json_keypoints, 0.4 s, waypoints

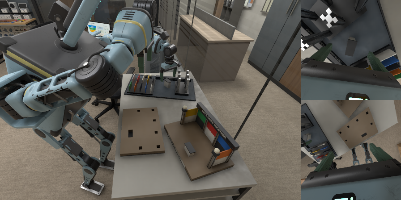R 426 71 388, 0 0 -100, 0 -100 0, 110. L 478 479 88, 1 -1 -100, -66 -75 0, 110. Base. Camera 609 -534 699, -20 75 -63, 97 26 1
{"right": {"points": [426.1, 70.4, 507.7, 426.2, 135.6, 387.8, 426.2, 5.6, 387.5]}, "left": {"points": [476.5, 480.8, 208.3, 435.5, 430.0, 88.4, 520.9, 528.0, 88.1]}, "base": [0.0, 0.0, 0.000]}

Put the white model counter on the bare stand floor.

{"right": {"points": [426.4, 71.5, 507.0, 426.4, 136.5, 387.0, 426.4, 6.5, 387.0]}, "left": {"points": [475.8, 482.6, 192.3, 454.8, 454.6, 72.3, 500.5, 507.3, 72.3]}, "base": [-0.8, -0.1, 0.000]}
